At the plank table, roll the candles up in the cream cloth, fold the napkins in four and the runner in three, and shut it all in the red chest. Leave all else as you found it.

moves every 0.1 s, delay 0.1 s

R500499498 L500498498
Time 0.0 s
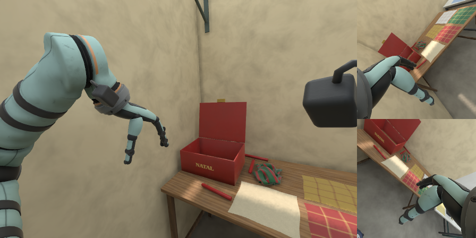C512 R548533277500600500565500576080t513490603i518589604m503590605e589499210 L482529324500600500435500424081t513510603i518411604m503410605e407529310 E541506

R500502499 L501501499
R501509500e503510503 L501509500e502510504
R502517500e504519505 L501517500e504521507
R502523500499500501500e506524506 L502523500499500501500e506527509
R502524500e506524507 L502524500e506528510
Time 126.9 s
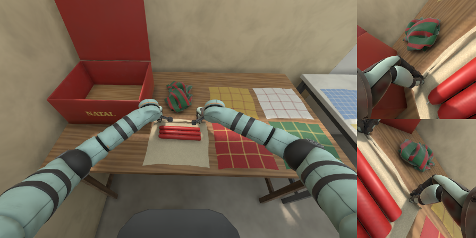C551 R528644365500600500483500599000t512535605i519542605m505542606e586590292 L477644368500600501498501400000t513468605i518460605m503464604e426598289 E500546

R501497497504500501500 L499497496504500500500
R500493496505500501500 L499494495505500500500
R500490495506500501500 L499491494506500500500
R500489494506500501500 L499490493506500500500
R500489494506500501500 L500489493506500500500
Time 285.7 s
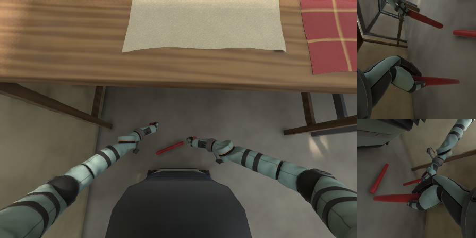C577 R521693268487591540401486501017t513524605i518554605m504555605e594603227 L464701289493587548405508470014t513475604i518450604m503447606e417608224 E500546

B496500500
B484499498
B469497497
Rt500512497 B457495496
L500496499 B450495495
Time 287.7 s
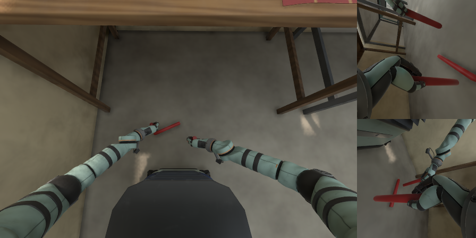C577 R521693268487591540401486501017t513524605i518554605m504555605e594603227 L464703289493587548405508471014t513475604i517450605m503447606e421609225 E500546

L501511500
L502510499
L502507499
L502504498t499482493
L502501496500500501500
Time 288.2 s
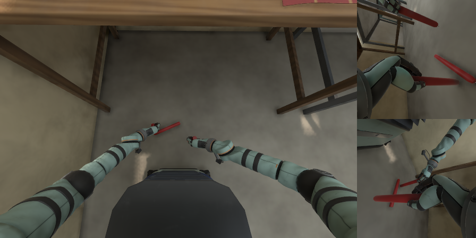C577 R521693268487591540401486501017t513524605i518554605m504555605e594603227 L465709289493587549405508471014t513475604i517450605m503447606e429610228 E500546

L502499493500501501500
L503498490500501501500
L505498489500501501500
L505498489500502501500
L506498488499503501500
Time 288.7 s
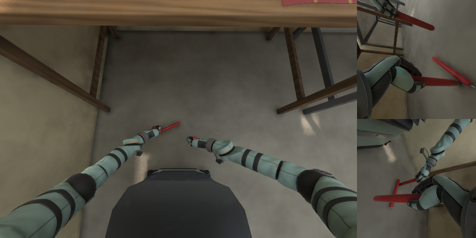C577 R521693269487591540401486501017t513524605i518554605m504555605e594603227 L467710284492587549404507472014t512475604i517450605m503447606e428611224 E500546

L506498489499504501500
L506498489499504501500
L506498489499503501500
L507498489499503501500
L508498490499503501500
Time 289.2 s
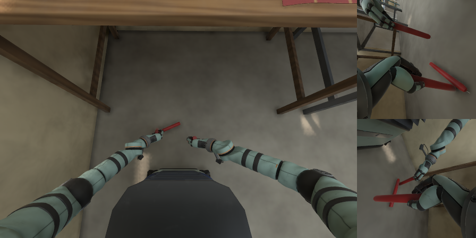C577 R521693269487591540401486501017t513524605i518554605m504555605e594603227 L470710278493588547402504478014t511475604i517451605m503447606e426611221 E500546

L508498491499503501500
L508498491499503501500
L508498490499503501500
L508498491499503501500
L508499491499503501500
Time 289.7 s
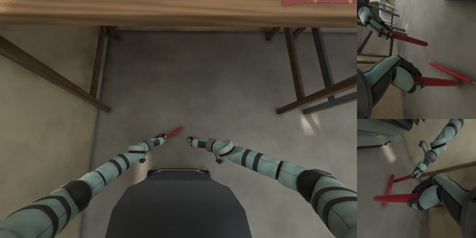C577 R521693269487591540401486501017t513524605i518554605m504555605e594603227 L475710273494589546401501484014t511475604i517451605m503447606e425611220 E500546

L509499492499503501500
L510498492498503501500
Rt499513496m500496499 L510498492498503501500
L509498493499503500500
L507498494499502500500
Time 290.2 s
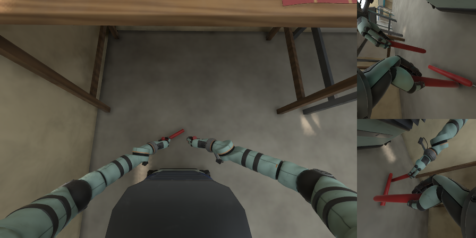C577 R521693269487591540401486501017t512525605i518554605m504555605e594603227 L480710268494590544401499490014t511475604i517451605m503447606e426611221 E500546

L505498496
L502498498500501500500t501482494m502512493
hold
Rt502512497m500495498
hold
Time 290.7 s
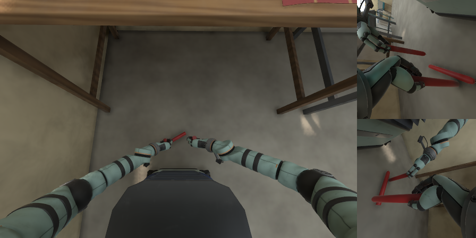C577 R521693269487591540401486501017t512525604i518554605m504555605e594603227 L482710267495590544400499492014t511476604i517451605m504447605e426611221 E500546

Lm500511495
hold
L500498501 B499500500
L500498503 B497500500
L500498505 B494500500
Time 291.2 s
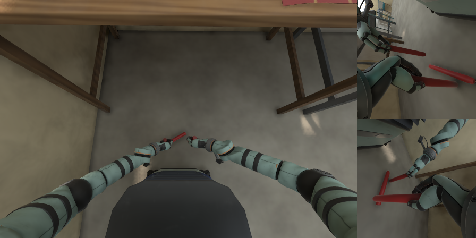C577 R521693268487591540401486501017t512525605i518554605m503555605e594603227 L482710267495590543400499492014t511476604i517451605m504447605e426611221 E500546

L500498508 B492500500
L500498511 B489500500
L500499512t503482494i500506498 B487500500
L500498513 B487500500
L500498512 B487500500
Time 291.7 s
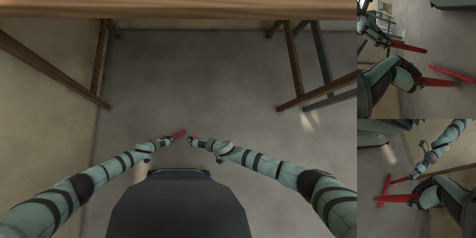C577 R521693269487591540401486501017t512525605i518554605m503555605e594603227 L482710273495590544400499492014t512476604i518451605m504447605e428610226 E500546

L500498511 B488500500
L500498509 B490500500
L500498507 B493500500
L500498503 B496500500
hold
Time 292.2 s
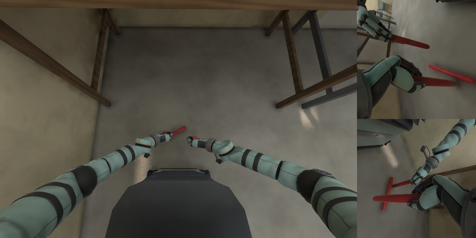C577 R521693269487591540401486501017t512525605i518554605m503555605e594603227 L482710278495590544400499492014t513476604i518451605m504447605e429610231 E500546

hold
Rt501513496
Rt501514496i500492498 Lt502481493
hold
Rm501495498
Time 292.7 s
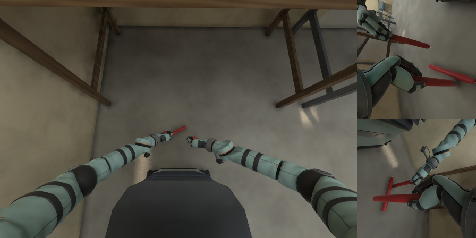C577 R521693269487591540401486501017t512525605i518554605m503555605e594603227 L482710278495590543400499492014t513476604i518451605m504447605e429610231 E500546

Re498502496 Li499507497m500512495
hold
R499499500500502500500
R497500502500505500500 L499498500500500499500
R495501504500508499500 L498498501499500498500
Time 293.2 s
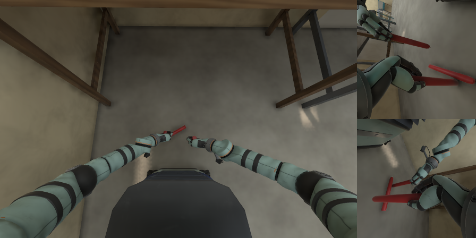C577 R521693269488591541401486503017t513525605i518554605m504555605e592604225 L482710278495590543400499492014t513475604i518451604m504447605e429610231 E500546

R493501505501511499500e491504504 L497498501
R492501505501511499500t501515495i499491497m500494498e489504504 L497498501499500499500
R492501506501511499500t502517494i499490496e488505502 L497497501499500498500
R492501506500511499500t501515495i499491497e487505500 L497497501499500498500
R493502506500511499500t502516495i499490497 L497498501
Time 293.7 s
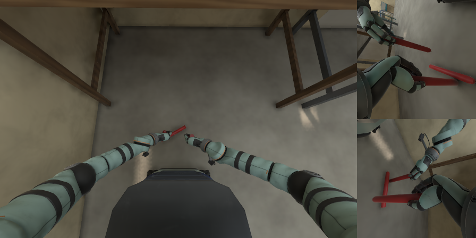C577 R517695272498590543404487523016t513525604i518554605m504555605e587606226 L480710279498591542400502492014t513475604i518451604m504447605e427609233 E500546

R493502506501512499500t502518494i499488496m500492497 L497498501499500499500
R492501505501512499500t502519493 L498498501
R492501505500511498500 L498498501499500499500
R492502506500511498500 L498498501499500498500
R493502506501511499500 L498497501
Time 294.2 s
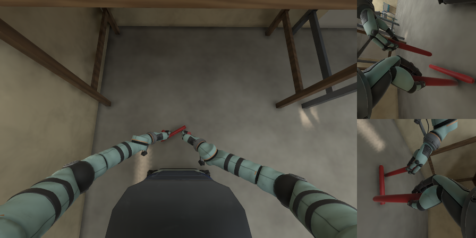C577 R513697276510590542411489543016t513526604i518554605m503555605e578610223 L479710280500592540400504492014t513475604i518451604m504447605e427608234 E500546

R492501505501511499500 L497497501499500498500
R492501506501511499500 L497498501
R493502506501512499500 L497498501499500499500
R493504505500511499500e477502503 L498498501499500499500
R494508504500508499500e478501509 L498498501500500498500
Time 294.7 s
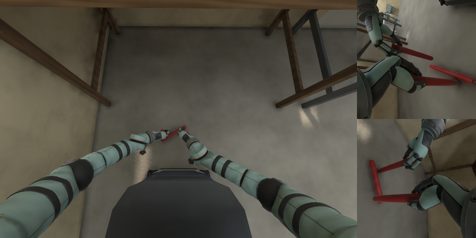C577 R510699279520590539422490562016t513526604i518554605m503555605e566612221 L478710280503592538401507492014t513475604i518451604m504447605e427608236 E500546

R496512502 L498497501500500498500
R498515501500502500500 L497497501
R500514500500501500500 L498497500499500499500
R501510499 L499498500
R500504500
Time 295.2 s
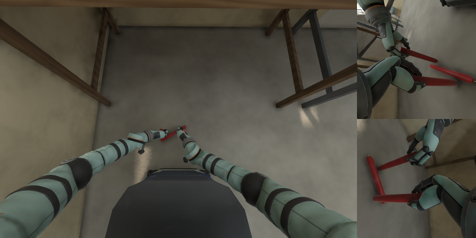C577 R509707280523589538426491566016t513526604i518554605m503555605e555611226 L477709281506593537401509491014t513475604i518451604m504447605e426607237 E500546

R500500500
Rt501516495i499489496m501493497
Rt500512496i499491497m501494497
Rm501494498
Rt500513496i499492497m500495498
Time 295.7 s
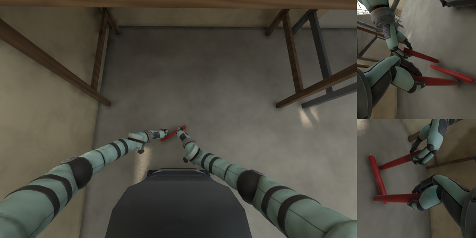C577 R509708280523590538426491566016t513525604i518554605m504554605e555611226 L477709281506593537401509491014t513475604i518451604m504447605e426607237 E500546

R499498501
R497497505500499500500 L500498498500501500500
R497497508500498500500 L501497497500504500500
R499498507501497500500 L502497495500508500500
R502498504501496499500 L503498493500512500500
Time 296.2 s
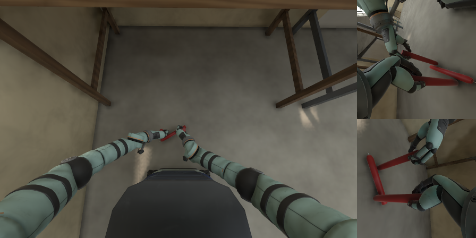C577 R508708283522590539424491565017t512525604i517554604m503554605e553610229 L477709280507593537401509496014t513475604i518451604m504447605e426607238 E500546

R502497503500495499500 L503498493500513500500
R502497503500495500500 L503498493500513500500i499506498
R502498503500495500500 L503498492500514500500
R502498503500495500500 L505498492500513500500
R503497503500496500500 L505497493499509500500
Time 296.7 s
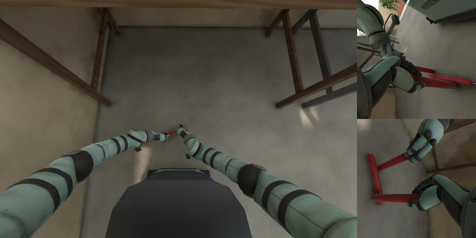C577 R508708285519589541419491557017t512525604i517554604m503555605e556610231 L479709276516593534403509521014t513475604i517450605m504447605e428605243 E500546

R502497503500496500500 L506497493499505500500
R501497502500495500500 L506498493500501500500
R501498502500495500500 L506498493500499500500
R502498503500495500500 L507497492500498500500
R501497502500495500500 L507497492500498500500
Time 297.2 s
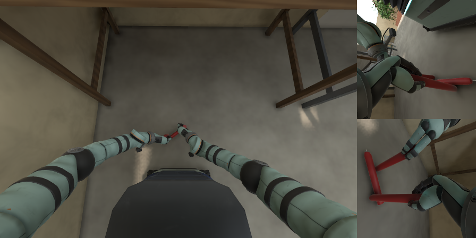C577 R509708286516589542414492550017t512525604i517554604m503555605e557609234 L482709272518593533404509526014t513475604i517450605m504447605e428606242 E500546

R500497502500495500500 L506498493500498500500
R501497502500495500500 L507498494500497499500
R501497502500495500500 L507498493
R500497502501495500500 L507498493500498500500
R500497501501496500500 L508497494500498500500
